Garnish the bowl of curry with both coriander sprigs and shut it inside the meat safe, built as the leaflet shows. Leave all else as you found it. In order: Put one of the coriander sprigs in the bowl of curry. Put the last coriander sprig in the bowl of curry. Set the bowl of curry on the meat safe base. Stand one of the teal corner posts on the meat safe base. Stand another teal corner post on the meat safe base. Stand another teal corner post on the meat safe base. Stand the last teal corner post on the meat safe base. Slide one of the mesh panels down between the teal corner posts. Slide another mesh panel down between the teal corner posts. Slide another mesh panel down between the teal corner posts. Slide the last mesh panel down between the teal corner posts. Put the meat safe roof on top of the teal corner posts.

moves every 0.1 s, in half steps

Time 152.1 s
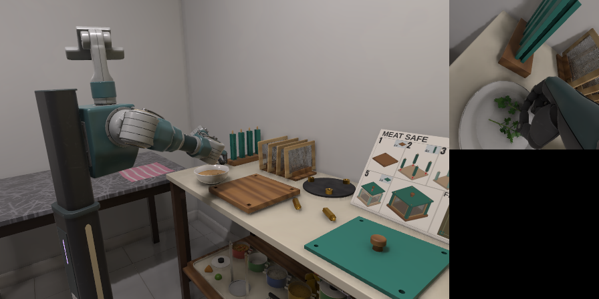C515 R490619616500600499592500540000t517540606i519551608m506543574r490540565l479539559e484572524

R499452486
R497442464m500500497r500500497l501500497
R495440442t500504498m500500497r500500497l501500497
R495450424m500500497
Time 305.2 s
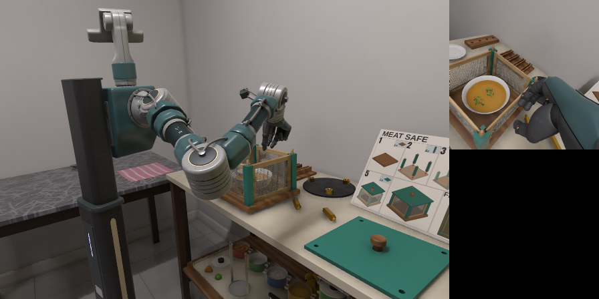C515 R536563490477595522559496581024t515527624i523566625m506566625r490540566l478539559e489552400

hold
hold
hold
hold
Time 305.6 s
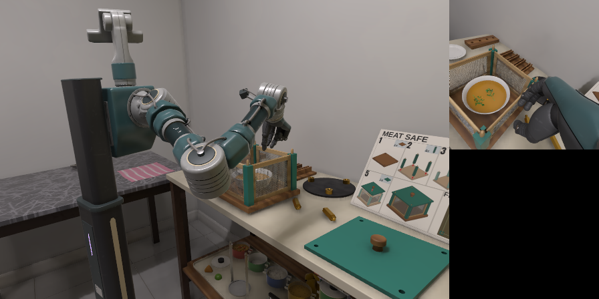C515 R536563490477595522559496581024t515527624i523566625m506566625r490540566l478539559e489552400

hold
R507502491498504500500t500498500i500502500m500503500
R518506476496512498500t500493500i500508500m500508500
R535512459494520499500t500487500i500513500m500513500
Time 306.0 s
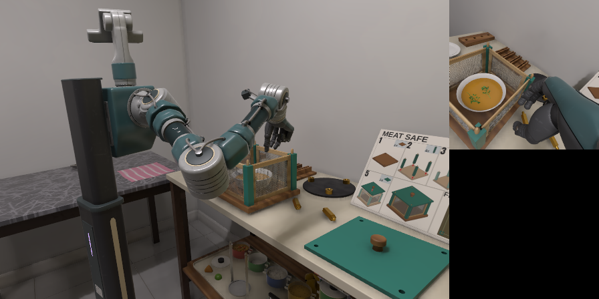C515 R539564487478595522564497577033t515523624i523571625m506571625r490540566l478539559e488552400

R545516446492526499500t500483500i500517500m500516500e479508492
R557522435492530497500e480512496
R560524428490534497500e479508494
R562528426490534497500e483500493
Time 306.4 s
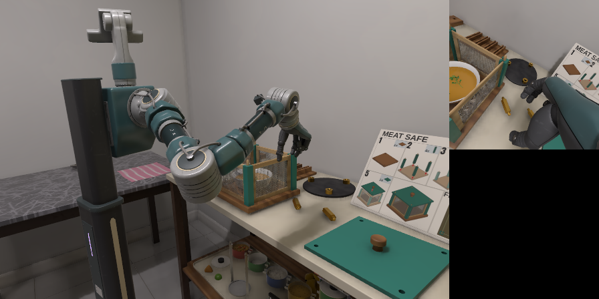C515 R552568472484597520579501561062t514508624i523585625m506585625r490540566l478539559e484554398

R562532428490534497500e488500495
R562534430488534497500e492498495
R562536430488534497500e496496496
R562538430490534497500e500496498
